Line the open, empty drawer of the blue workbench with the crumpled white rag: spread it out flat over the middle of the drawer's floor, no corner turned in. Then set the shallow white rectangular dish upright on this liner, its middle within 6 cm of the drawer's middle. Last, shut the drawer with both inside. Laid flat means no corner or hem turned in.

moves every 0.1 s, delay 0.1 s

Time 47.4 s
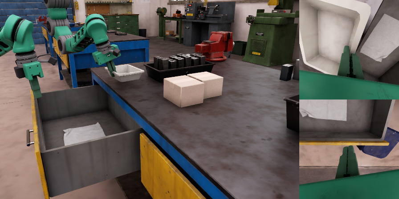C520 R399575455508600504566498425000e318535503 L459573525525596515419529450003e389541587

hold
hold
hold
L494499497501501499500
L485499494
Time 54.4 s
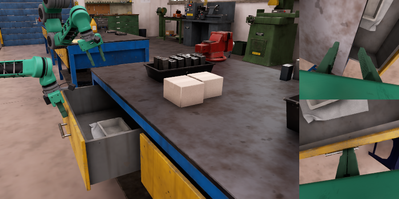C520 R410611493524596512544500410000e302551513 L434565562527595513415530457050e361540621

R552498525502500496500
R552498525502500496500
R549497524
R545497522501500497500
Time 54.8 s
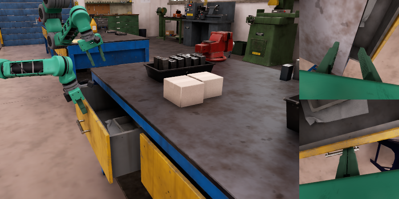C520 R429611503528595514544500410000e317550511 L434565562527595514415530457050e361540621

R539497519501500497500
R533497516
R527498513
R523498510
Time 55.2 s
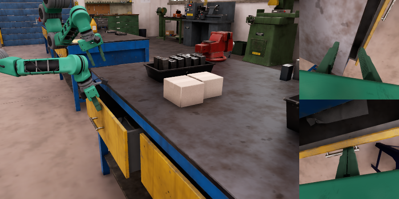C520 R444611510530594514544500410000e331547511 L434565562527595514415530457050e361540621

R517498508
R512498505
hold
hold
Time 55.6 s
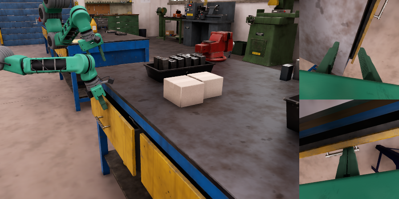C520 R449611512530594514544500410000e335546511 L434565562527595514415530457050e361540621

R502499500
hold
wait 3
L503500501
hold
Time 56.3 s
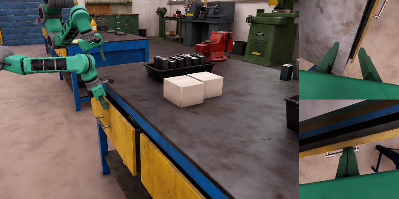C520 R449611512530594514544500410000e335546511 L434565562527595514415530457050e361540621

hold
L501499500
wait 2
R502499500
R504499501
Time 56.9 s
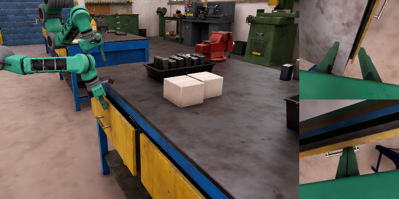C520 R449611512530594514544500410000e335546511 L434565562527595514415530457050e361540621

R505499502
R505499502
R505499501
R504499501
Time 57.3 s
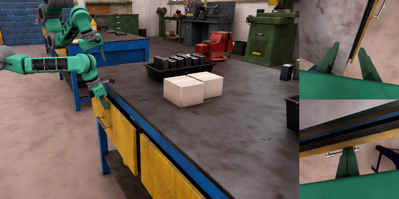C520 R450611513530594514544500410000e337545511 L434565562527595514415530457050e361540621

R504499501
R504499501
R504499501
R504499501
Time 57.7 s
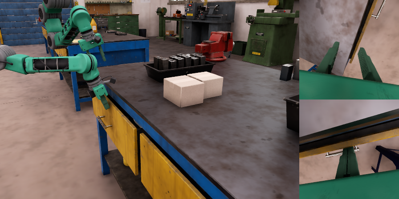C520 R451611513530594514544500410000e338545511 L434565562527595514415530457050e361540621

R504499501
R504499501
R505499501e502503500 Le500499500
R505499501
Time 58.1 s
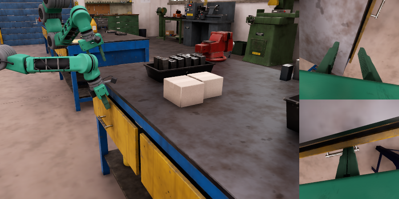C520 R452611514530594514544500410000e338545512 L434565562527595514415530457050e361540621

R504499501
R504499501
R505499502
R506499502
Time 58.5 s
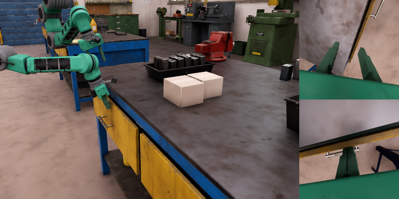C520 R452611514530594514544500410000e339545512 L434565562526595514415530457050e361540621

R507499502
R503499501
hold
hold
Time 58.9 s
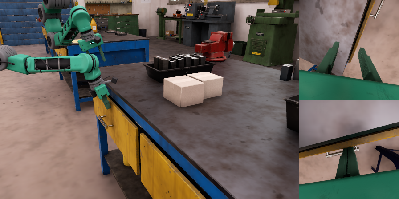C520 R452611514530594514544500410000e339545512 L434565562527595514415530457050e361540621

hold
hold
hold
R498499498
R492498495501500499510
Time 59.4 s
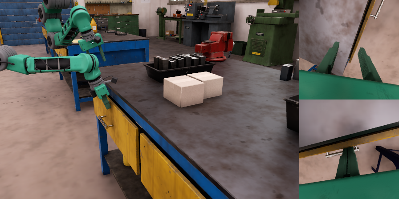C520 R452611514531594514544500410000e338546512 L434565562527595514415530457050e361540621

R480494489500500500515
R468490484500500500530
R463479482
R463469482500500500539
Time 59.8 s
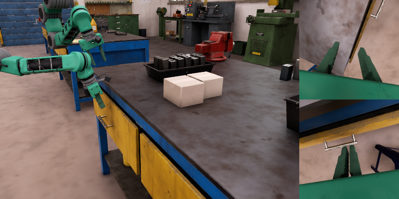C520 R441606509532594515544499410014e328549511 L435565562526595514415530457050e361540621

R467458483
R470453484500500501540
R475451487500500501540
R480452490500500501534
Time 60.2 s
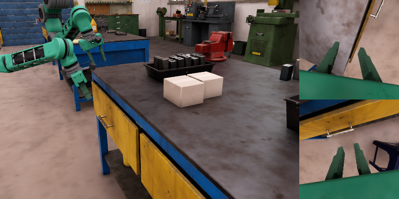C520 R430588503532594515544499410034e318549511 L435565562526595514415530457050e361540621

R487458493
R492468496
R496482498
hold
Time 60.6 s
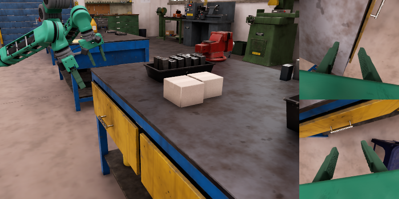C520 R426575501532594515544499410060e318547510 L435565562527595514415530457050e361540621

R499499500
hold
hold
hold
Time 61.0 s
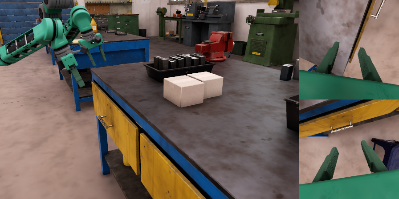C520 R425575501531594515544500410060e318546510 L435565562527595514415530457050e361540621

hold
hold
hold
hold
